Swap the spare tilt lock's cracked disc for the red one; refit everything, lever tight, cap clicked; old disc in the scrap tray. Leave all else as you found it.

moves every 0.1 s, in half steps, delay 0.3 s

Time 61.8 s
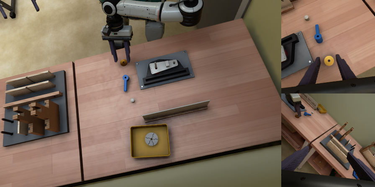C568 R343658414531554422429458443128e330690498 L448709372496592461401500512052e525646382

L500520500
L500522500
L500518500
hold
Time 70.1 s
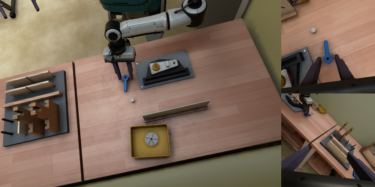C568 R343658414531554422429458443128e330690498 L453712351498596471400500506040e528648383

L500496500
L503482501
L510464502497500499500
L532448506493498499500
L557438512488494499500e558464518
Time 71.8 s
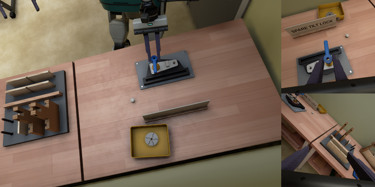C568 R343658414531554422429458443128e330690498 L489687358502585447400500496027e562639401

L500504500
L500510500
L500514500
L500516500500502500500
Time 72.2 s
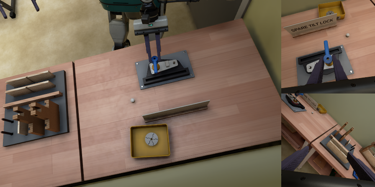C568 R343658414531554422429458443128e330690498 L490688359502585447400500495027e562639401

L500510500
L500504500
hold
hold
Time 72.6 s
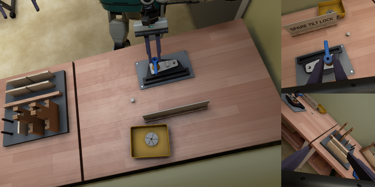C568 R343658414531554422429458443128e330690498 L490691359502585447400500495027e563641401

L500516500
L500532500e500508500
L500536500e500510500
L500528500500500500519e500508500
L500516500
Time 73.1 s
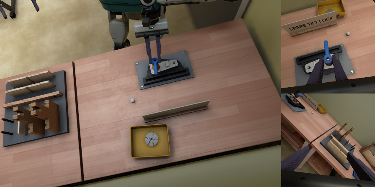C568 R343658414531554422429458443128e330690498 L490693359502585447400500496027e563641401

hold
hold
hold
hold
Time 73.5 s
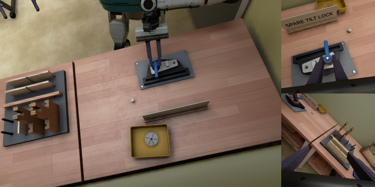C568 R343659414531554422429458443128e330690498 L490699359502585447400500496033e563643401

L500484500
L500468500500500500460
L505454493502500499460
L512450483504500500460
L524464468512498501467
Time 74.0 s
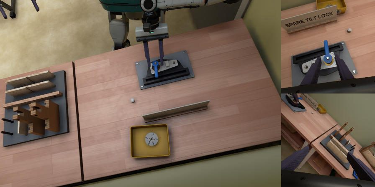C568 R343658414531554422429458443128e330690498 L490698359502585447400500496046e563643401

L535486458516498501500
L531520463513500500500
L518546478509500500500
L506550490
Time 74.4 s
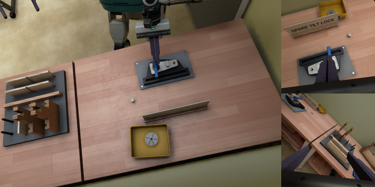C568 R343658414531554422429458443128e330690498 L492688355502587451400500495002e564639402

L503540496
L500522500
hold
L500500500
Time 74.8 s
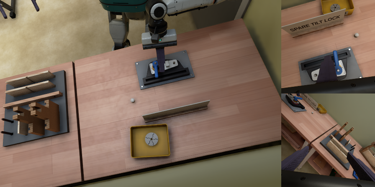C568 R343658414531554422429458443128e330690498 L497695349502591458400500495000e565642403

hold
L500500500
L490500494
L479500490
L465500488e469490473
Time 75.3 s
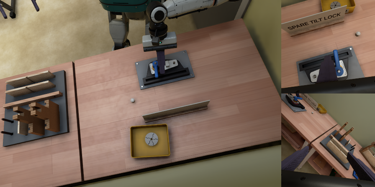C568 R343658414531554422429458443128e330690498 L497698349502591458400500495000e566644404

L454498492
L440498505
L437502527
L448502553
